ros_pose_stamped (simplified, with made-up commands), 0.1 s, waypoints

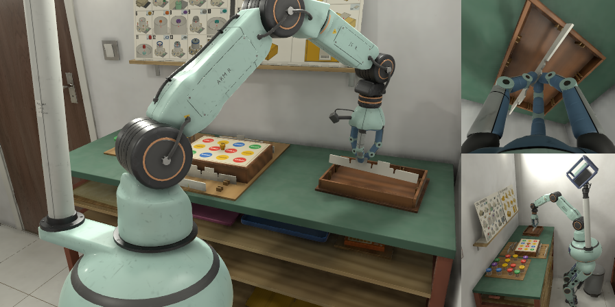R 498 -305 97, 1 5 -100, 100 -7 0, 0, tips 0 -10 147, 6 4 146, -6 4 146. Base. Camera -569 -458 535, 82 44 -37, 45 -89 -5
pose: {position: {x: 0.4981, y: -0.3045, z: 0.0967}, orientation: {x: -0.733, y: -0.680, z: -0.018, w: 0.016}}
gripper: {position: 0.0001}
thumb: {thumb_x: 0.0000, thumb_y: -0.0099, thumb_z: 0.1465}
index: {index_x: 0.0059, index_y: 0.0043, index_z: 0.1460}
middle: {middle_x: -0.0055, middle_y: 0.0041, middle_z: 0.1463}
base: {forward: 0.0000, left: 0.0000, turn_left: 0.000}

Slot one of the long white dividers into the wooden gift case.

pose: {position: {x: 0.4980, y: -0.3045, z: 0.0932}, orientation: {x: -0.733, y: -0.680, z: -0.018, w: 0.016}}
gripper: {position: 0.0009}
thumb: {thumb_x: 0.0000, thumb_y: 0.0012, thumb_z: 0.1410}
index: {index_x: -0.0061, index_y: -0.0036, index_z: 0.1379}
middle: {middle_x: 0.0082, middle_y: -0.0050, middle_z: 0.1371}
base: {forward: -0.0001, left: 0.0001, turn_left: 0.000}
